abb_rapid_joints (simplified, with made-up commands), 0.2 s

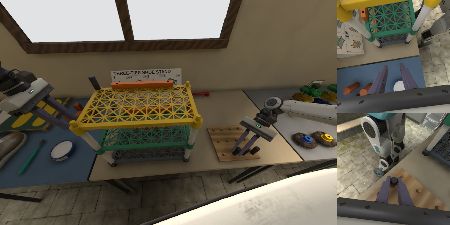R joints 62 82 -93 85 125 -80 -126, 289 -400 56, -30 57 -77, 89 46 0, 21. L joints 72 46 -53 74 86 -106 -76, 530 303 219, -6 -26 -96, -98 20 0, 38. Torso joints 394. Base. Head -15 47. Camera 147 -21 583, 66 -18 -73, -26 -97 0
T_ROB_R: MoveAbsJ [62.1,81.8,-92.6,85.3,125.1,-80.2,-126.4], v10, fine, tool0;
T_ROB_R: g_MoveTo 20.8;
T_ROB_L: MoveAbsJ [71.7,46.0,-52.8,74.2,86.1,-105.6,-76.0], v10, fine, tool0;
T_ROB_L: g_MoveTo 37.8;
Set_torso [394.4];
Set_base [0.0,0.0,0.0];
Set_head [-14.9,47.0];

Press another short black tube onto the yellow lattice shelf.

T_ROB_R: MoveAbsJ [65.4,85.5,-89.1,90.4,124.6,-85.1,-121.4], v300, fine, tool0;
T_ROB_R: g_MoveTo 0.0;
